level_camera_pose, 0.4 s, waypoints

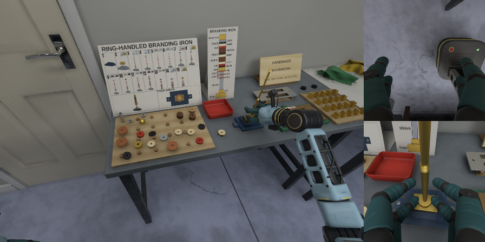R 290 456 511, -27 55 79, 95 0 32, 26, tips 19 -21 131, 19 21 131, -19 18 133, -19 -17 133. L -402 513 38, 0 100 0, 98 0 21, 112, tips 19 66 131, 19 -66 131, -19 -66 131, -19 66 131. Base. Head -12 45. Camera 1302, 0 71 71, 100 0 0
R573614378473555579595500532026t500500500i500500500m500500500r500500500 L399628259500600500598500521112t500500500i500500500m500500500r500500500 B500500500 E500500

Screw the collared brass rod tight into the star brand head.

R573613377537554576590500456026t500499500m500490497r500509497
